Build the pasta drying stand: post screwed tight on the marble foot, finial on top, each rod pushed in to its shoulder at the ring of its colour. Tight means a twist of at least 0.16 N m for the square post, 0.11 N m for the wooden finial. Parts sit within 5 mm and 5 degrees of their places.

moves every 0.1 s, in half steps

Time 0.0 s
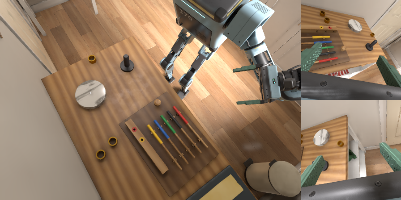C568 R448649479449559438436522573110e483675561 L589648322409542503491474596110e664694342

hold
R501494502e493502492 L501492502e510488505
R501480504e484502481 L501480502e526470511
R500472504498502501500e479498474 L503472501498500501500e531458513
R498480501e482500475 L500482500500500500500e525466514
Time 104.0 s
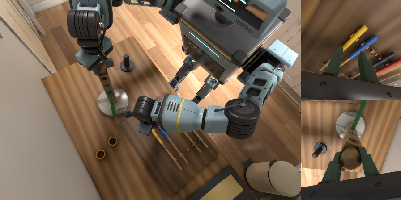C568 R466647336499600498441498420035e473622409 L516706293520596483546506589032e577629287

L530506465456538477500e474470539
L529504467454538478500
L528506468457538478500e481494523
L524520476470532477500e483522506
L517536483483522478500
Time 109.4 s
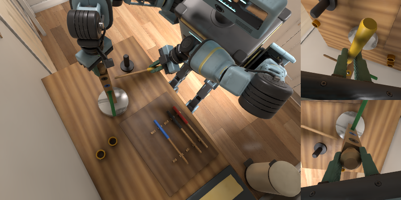C568 R466647336499600498441498420035e473622409 L512679358433574500529526408014e583607297

L501502487
L502504474
L504504470
L501504473
L493502482
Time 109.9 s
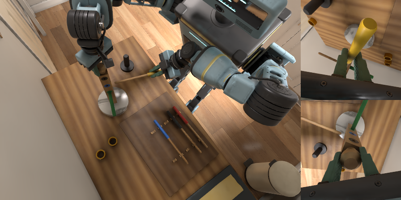C568 R466647336499600498441498420035e473622409 L512680352433574500529526408014e587609293

L487500490
L487500496
L490500499
L493500499
L491500497e499496504
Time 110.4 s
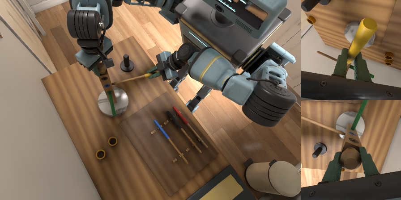C568 R466647336499600498441498420035e473622409 L509680351433574500529526408014e586609292

L491500497
L491500497
hold
hold
L474500492
L450500485
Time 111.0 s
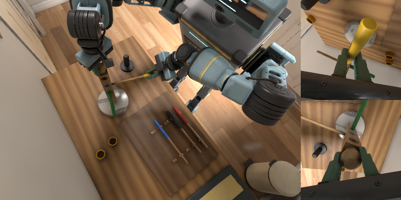C568 R466647336499600498441498420035e473622409 L507680350433575500529526408014e585609293

L433500480
L423498476
L420498473e473516510
L420500473e473514513
L419500475
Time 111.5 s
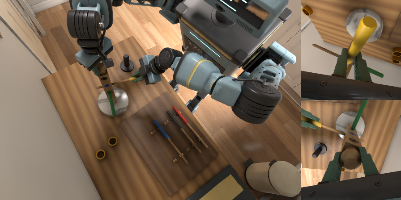C568 R466647336499600498440498420035e473622409 L491680345434575500529525408014e579613295

L420498476
L425498477
L433498480501500504500
L446498484
L459498488
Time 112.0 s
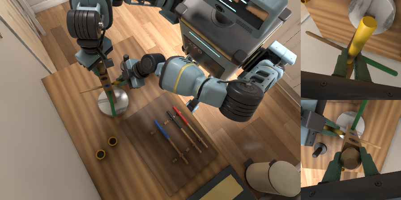C568 R466647336499600498440498420035e473622409 L475681340434575500530526408014e573619298

L472498492
hold
hold
L490498499500500503508
L494498500499500501510
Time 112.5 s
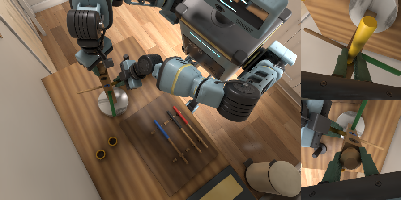C568 R466647336499600498440498420035e473622409 L473680339434575500529526408020e572620298

L499498501500500500500
L509500503501500499508
L518492501
L527480501
L541466501e534464491
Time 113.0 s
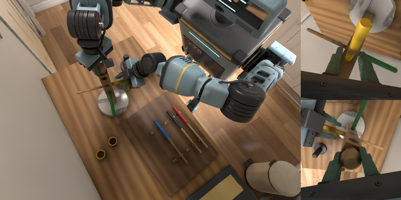C568 R466647336499600498441498420035e473622409 L477678339434575500529526408032e574618297

L552460498500494500500e542456491
L555472483500480500500
L552492466499466499500
L547510451499452499500
L547520443499442499500
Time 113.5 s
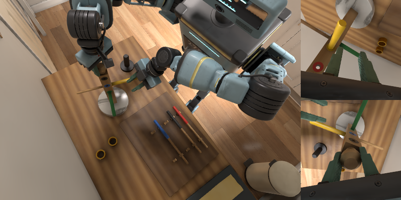C568 R466647336499600498441498420035e473622409 L491674331437575481555526421032e583608296

L550526440497438497500
L550526440499438499500
L551528441497438500500e492490517
L553532442497438500500e488494519
L554536444499438499500e483502514
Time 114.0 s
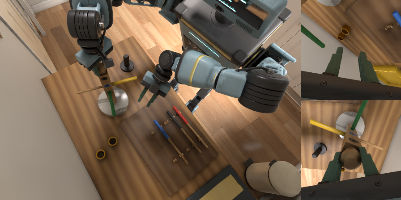C568 R466647336499600498441498420035e473622409 L506682315458575449590525463032e582605300

L554540444499438499500
L554544444499438499500
L554548447499438499500
L556550448499438499500
L556552451499438499500
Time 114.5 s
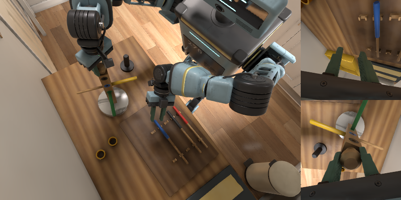C568 R466647336499600498441498420035e473622409 L521695300494575434595524519032e577611299

L556556451499438499500e483536489
L553556454500442497497e484538488
L543560464501454493500
L531564477505466489500e485564475
L518562490508482486500e488570472
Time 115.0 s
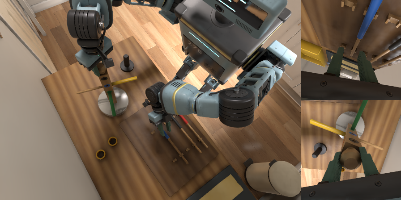C568 R466647336499600498441498420035e473622409 L532712291527575440579518558029e573624295

L511552497510492487500e491554480
L503528500e494528494
hold
hold
hold
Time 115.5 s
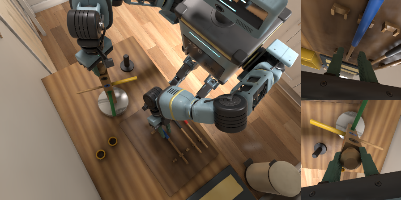C568 R466647336499600498441498420035e473622409 L533717290531576443579512560029e571631292

L501518501504500496500
L501534501505500491500
L501538501505502491500
L501532501504502496500
L501528501503500497500
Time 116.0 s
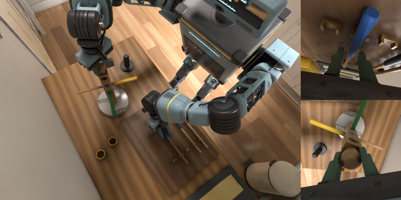C568 R466647336499600498441498420035e473622409 L533725291535576446580506560029e569637292

L500522500
L500512500
L500504500
hold
L500500500500500500471
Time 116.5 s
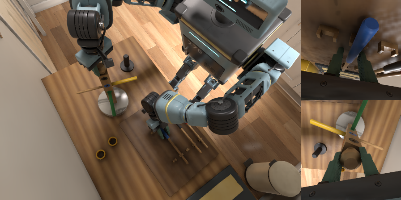C568 R466647336499600498441498420035e473622409 L533728291536576446580505560028e569639292

hold
hold
hold
hold
hold
L497470500495500509500
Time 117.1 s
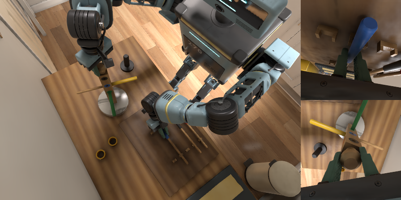C568 R466647336499600498441498419035e473622409 L533727291536576446579506560014e569639292

L496442499490500516500
L493428499495492520500
L487432499505484521500
L480442500520472522500
L475456503536464523500
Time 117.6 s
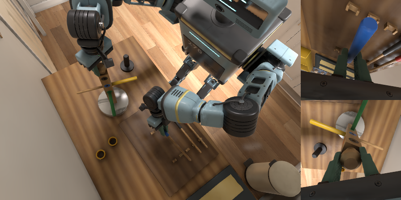C568 R466647336499600498441498419035e473622409 L530710291527586456566516573014e576628289

L469462503544460523500
L468462505544460523500e538504470
L468460505544460523500e539504471
L465456505544460523500
L463458504544460523500
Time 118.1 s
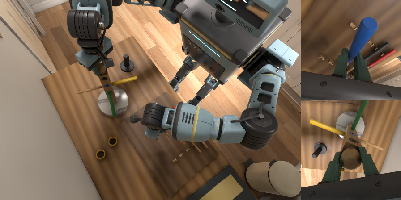C568 R466647336499600498441498419035e473622409 L521699292514599504533492594014e587629280

L465464505546460522500
L463460504546460525500
L463462504546458525500
L462464502544458523500
L460466501544460523500
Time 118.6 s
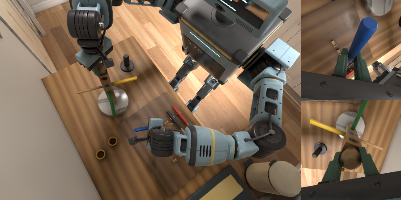C568 R466647336499600498441498419035e473622409 L511689292482588544502455590014e596637273

L460468501544460523500
L460470498546460522500
L462472496544460523500
L462474494544460523500
L462476494546460525500e536544485
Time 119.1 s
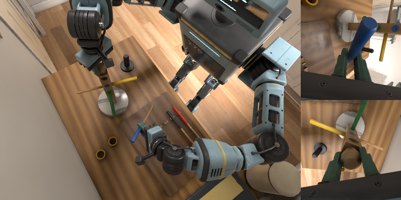C568 R466647336499600498441498419035e473622409 L500681291445557562487422561014e605648268

L462478491546460525500
L463480489546458522500
L463478489546458522500
L463478487546460525500
L464478485543462525500
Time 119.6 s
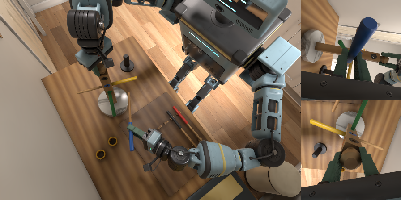C568 R466647336499600498441498419035e473622409 L490676288415516550492402518014e613663266

L462484488534468519500
L456488497526476514500
L453494505516486507500
L456498508507494504500
L473498508501498501500
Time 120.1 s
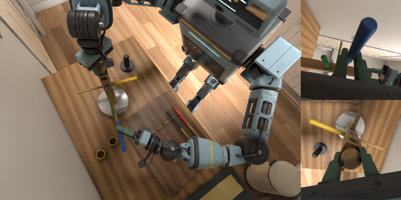C568 R466647336499600498441498419035e473622409 L479674288408501538499400500014e607674269

hold
L500498500
hold
hold
L497500506
L495498509
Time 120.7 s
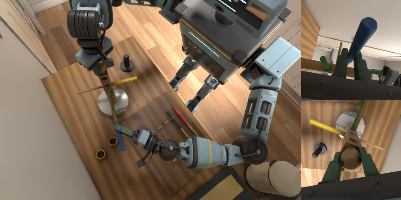C568 R466647336499600498441498419035e473622409 L478673288407501538499400500014e606674270

L495498509
L497500509
L497500509
L497500509
L497500509
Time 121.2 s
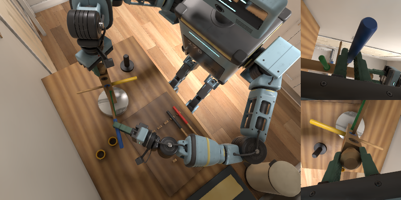C568 R466647336499600498441498419035e473622409 L477673290407501538500400500014e605673270

L499502507
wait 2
L499500504
hold
L497500509
L492500526
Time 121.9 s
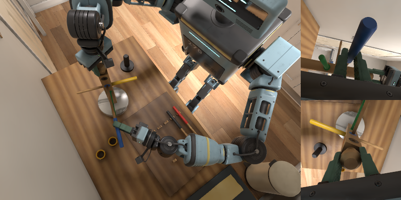C568 R466647336499600498441498419035e473622409 L477673291407500538500400500014e605673270

L484500548
L479500568
L476500580
L475500584
L475500584
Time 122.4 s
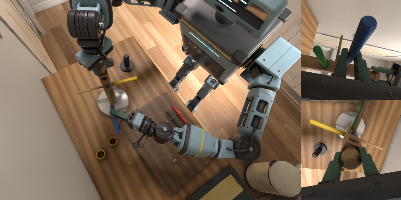C568 R466647336499600498441498420035e473622409 L472673306407500537500400500014e599673272

L476502582
L476502582
L477502578
L480502573
L483504558
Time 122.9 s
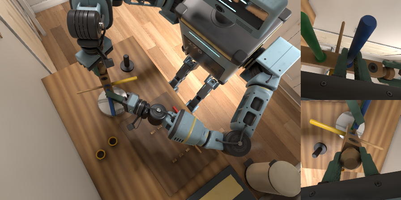C568 R466647336499600498441498420035e473622409 L467673323407500537500400500014e590671276

L488504544
L492504528
hold
hold
hold
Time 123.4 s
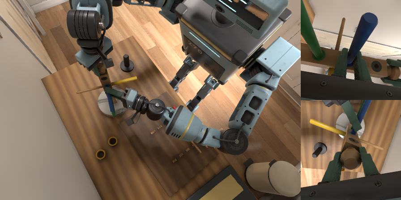C568 R466647337499600499440498420035e473622409 L465673326407499536501400500014e588670277

L496504518500504497504
L497504514499504499510
L497502509499502499500
L500496492500498500500
L504496487
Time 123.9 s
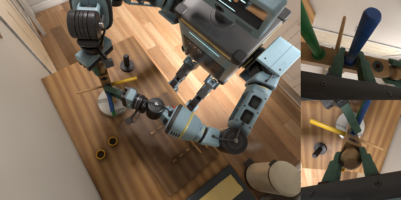C568 R466647336499600498441498420035e473622409 L465673327407500536500400500024e587669277

L507500487500498500508
L514498486
L528500482
L549500475
L564504470496504499500
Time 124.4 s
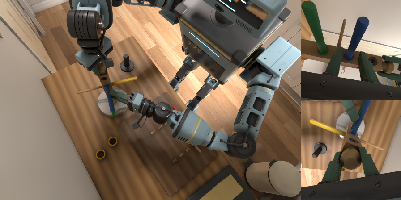C568 R466647336499600498441498420035e473622409 L473673322407501535500400500032e594669273

L567510479484514493500
L562520493471524486500
L559528502463532481500
L559532505459538477500
L559534505456538477500
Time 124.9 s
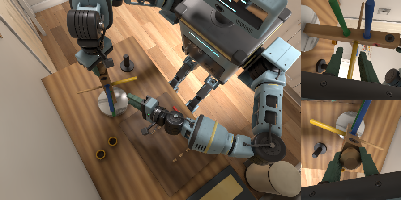C568 R466647336499600498441498420035e473622409 L490679320421528554489406532032e605651268

L559534502454538475500
L562534502454540475500
L562532499454540475500
L564534497456538474500
L562532496457538475500
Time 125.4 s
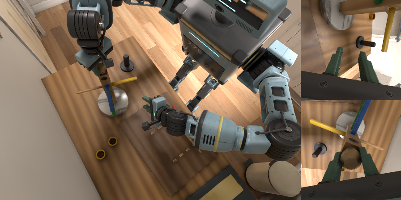C568 R466647336499600498441498420035e473622409 L507688320453567557489431571032e605629272

L562530496456540477500
L562530493456540477500
L562530493454540475500
L563528492454540475500e472462532
L563526492456540477500e479478522
